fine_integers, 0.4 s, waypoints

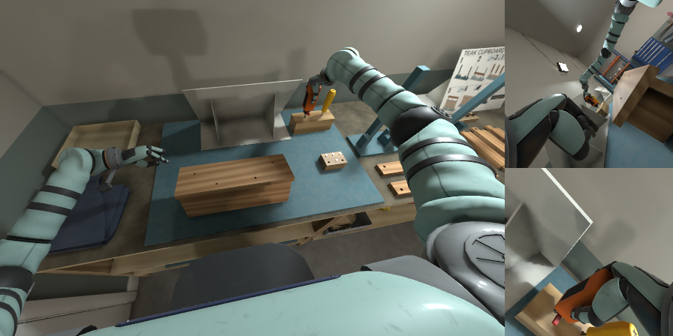R 687 -368 180, 1 -1 -100, 100 -3 1, 35, tips 13 14 104, 17 61 105, 4 61 106. L 472 202 149, 14 -63 -77, -16 75 -64, 0, tips 18 -37 68, 14 -40 104, 5 -36 63. Base. Head -10 52. Camera 104 -13 596, 55 -11 -83, -17 -98 1
68739,-36848,17998,22425,21771,73,3500,1309,1358,10432,1733,6117,10517,357,6119,10631,47196,20241,14897,-3068,28693,-10430,0,1767,-3700,6756,1450,-3976,10447,508,-3639,6266,0,0,0,-1759,9081

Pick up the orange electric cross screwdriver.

68383,-36920,23211,22596,21960,-214,2013,1725,5876,8234,1631,2937,9115,459,3332,9334,47185,20245,14902,-3067,28690,-10428,0,1810,-3741,6784,1400,-4062,10508,507,-3608,6291,1,1,2,-1732,9071
